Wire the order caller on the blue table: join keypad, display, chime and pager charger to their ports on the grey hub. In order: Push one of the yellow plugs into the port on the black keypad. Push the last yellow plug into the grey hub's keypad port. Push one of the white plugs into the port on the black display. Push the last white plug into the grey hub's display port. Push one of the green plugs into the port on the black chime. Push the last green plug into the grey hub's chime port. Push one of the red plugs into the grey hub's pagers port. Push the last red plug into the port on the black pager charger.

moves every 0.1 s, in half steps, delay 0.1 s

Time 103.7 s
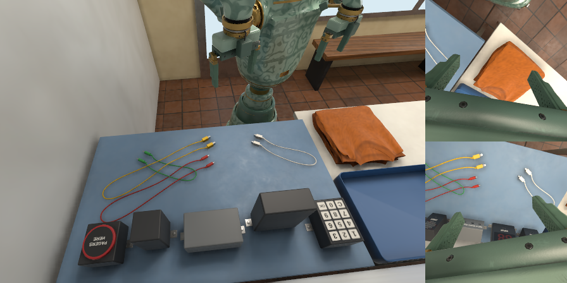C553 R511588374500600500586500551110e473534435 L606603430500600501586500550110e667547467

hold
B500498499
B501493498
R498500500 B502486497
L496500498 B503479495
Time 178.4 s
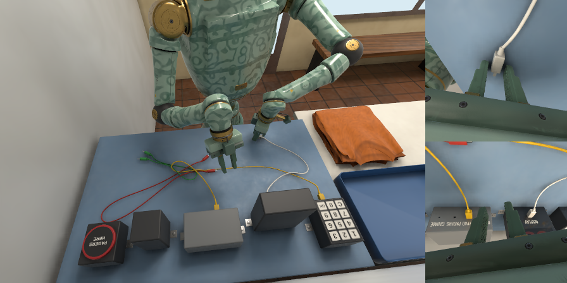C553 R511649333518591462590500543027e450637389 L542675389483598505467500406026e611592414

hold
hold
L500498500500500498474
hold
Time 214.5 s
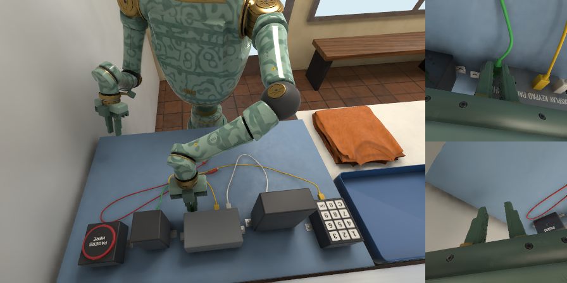C553 R402646371483590461592500461027e400640450 L478667306503595468600500510011e538581343

L503500472
L501498472500500500500
L501496474508500502500
L501496482502500502500
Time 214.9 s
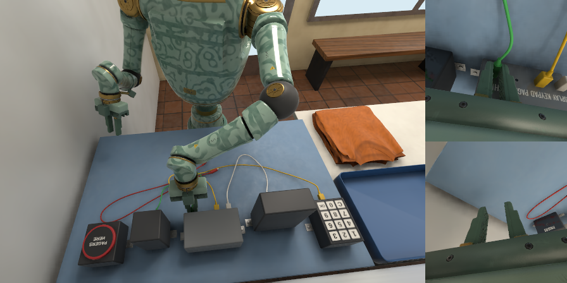C553 R402646372483590461592500461027e400640450 L479666304503595470600500510011e537582343

L501500480490500500500
L501500480488500499500
hold
hold
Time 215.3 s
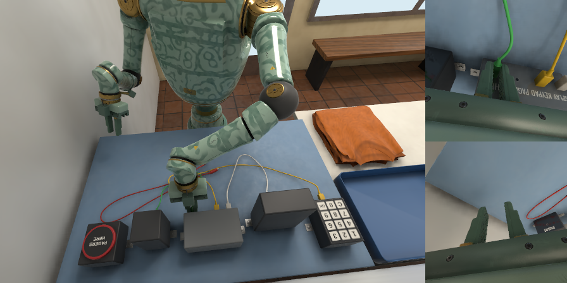C553 R402646372483590461592500461027e400640450 L479666304503595469600500510011e537582343

hold
L501498486496500500500
L500498490500500500500
L500498496502500502500
L500498502e500492498
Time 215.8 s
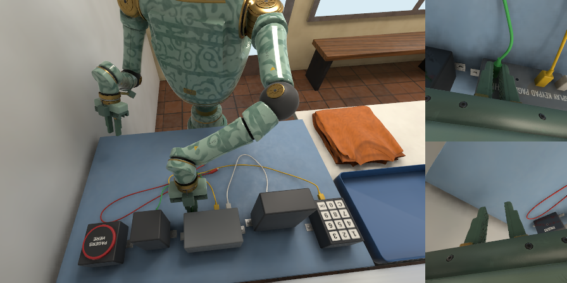C553 R402646371483590461592500461027e400640450 L479666304503595470600500510011e537582343

L498498502500500500500
hold
hold
L500498500500500500512
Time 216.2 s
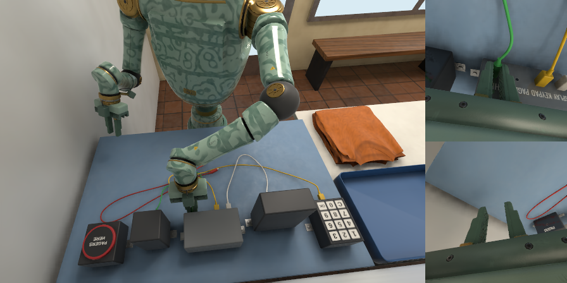C553 R402646371483591461592500461027e400640450 L479666304503596471600500510011e537581342

hold
L500486504
L500472510
L499458516
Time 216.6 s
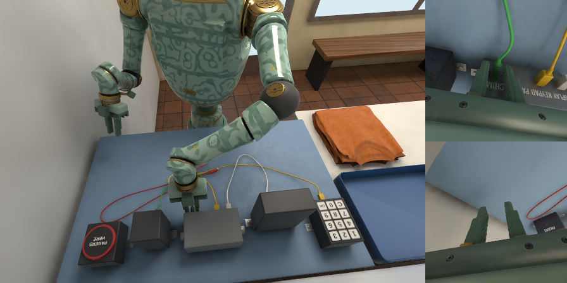C553 R402646371484591461592500461027e400640450 L478664304503596471600500510023e538579342

L499454518
L500470510
L500490504
hold
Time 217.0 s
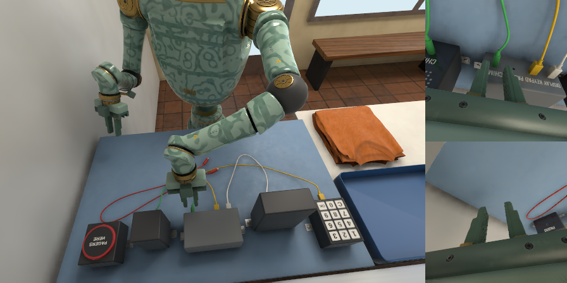C553 R402646371483591461592500461027e400640450 L478657307503595470600500510023e540575342

hold
hold
hold
L500500500
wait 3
B499500506
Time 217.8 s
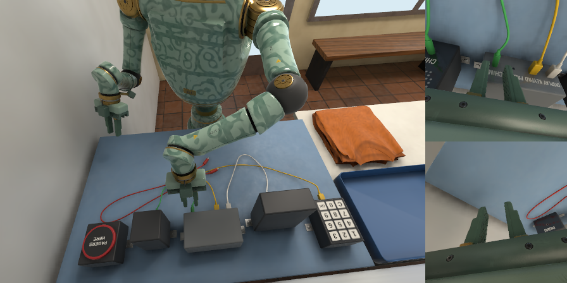C553 R402646371483591461592500461027e400640450 L478657307503596471600500510023e540575342

L500500500 B498500517
B497499530
B496499541
B495499551
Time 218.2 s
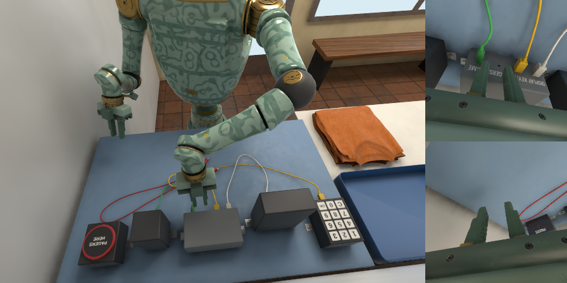C553 R408646367486591460595500467027e401640447 L488657308505596471599500516023e545575345

B494498559
B493498567
B492498571
B492498575
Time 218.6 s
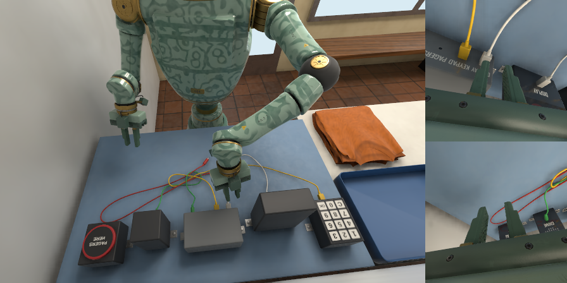C553 R429646355495591458599500489027e405640431 L520657315511596473593500537023e569575366

B492498576
B492498575
B493498571
B493498567
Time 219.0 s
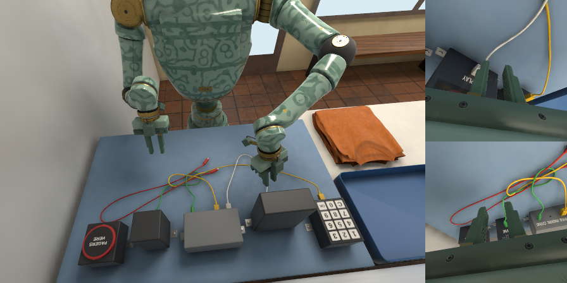C553 R450646349504591458600500509027e411640420 L547657328516596476583500555023e584575384

B494498558
B495498549
B496499540
B497500528
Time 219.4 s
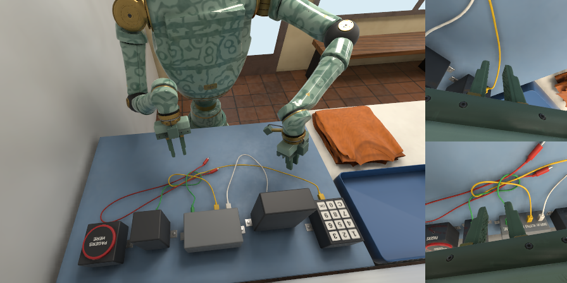C553 R469646347511591459597500526027e418640409 L568657343520596479573500569023e595575406

B498500516
hold
hold
hold
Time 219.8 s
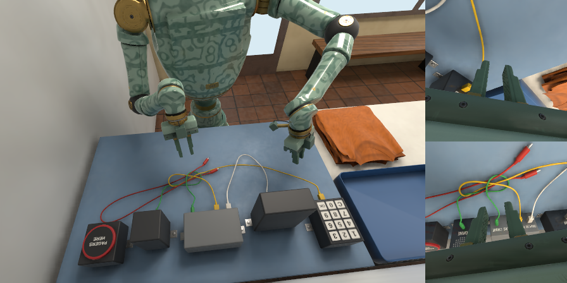C553 R473646347513591459595500530027e421640406 L573657347521596480570500572023e598575414

hold
hold
R504502500500490500495
R508506498500480500500
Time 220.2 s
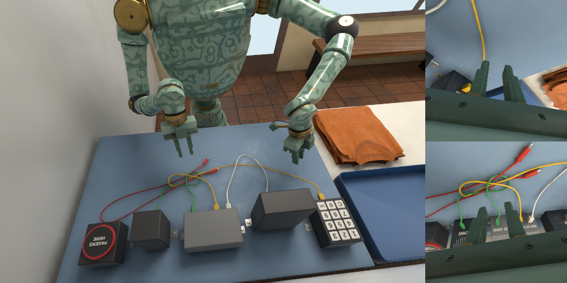C553 R474646347514591460595500532022e420640406 L573657347521596480570500572023e598575413

R510508498502474500500
R512510499502468500500
R514512499502464500500
R516510499502464500500
